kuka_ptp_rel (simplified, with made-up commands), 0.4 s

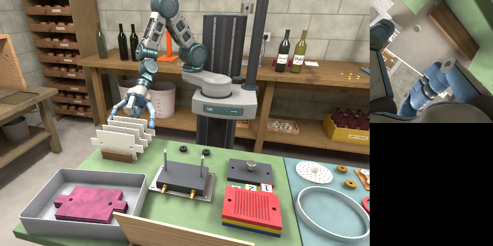R joints 123 -79 28 135 -37 -23 -135, 404 -299 92, 81 -2 -59, 2 100 0, 156, tips 0 -86 157, -23 0 97, 0 89 157, 14 0 130. Torso joints 546. Base. Camera 1117 77 510, -86 -19 -48, -22 98 1

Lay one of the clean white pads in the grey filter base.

GRIP(125.5)
SET_thumb({thumb_x 0.0, thumb_y 5.5, thumb_z 0.0})
SET_middle({middle_x 0.0, middle_y -7.9, middle_z 0.3})
